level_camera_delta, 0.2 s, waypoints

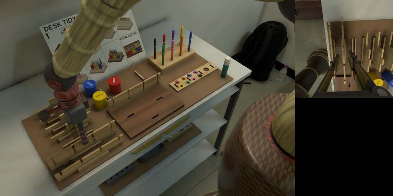R -227 719 490, -1 100 0, -61 0 79, 30. Base. Camera 1604, -1 74 68, 100 1 0

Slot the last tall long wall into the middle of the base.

R500524500500500500500 B500500500
